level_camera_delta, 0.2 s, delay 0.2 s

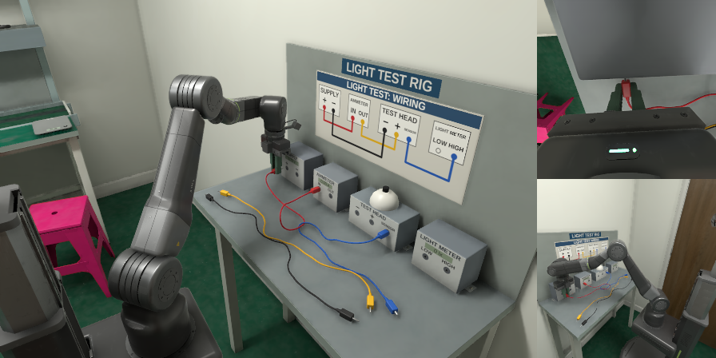R 3 615 1167, 0 100 -1, 58 -1 -82, 14. Base. Camera 1537, -2 49 87, 100 4 0

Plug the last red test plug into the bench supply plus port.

R508504506501504500493 B500500500
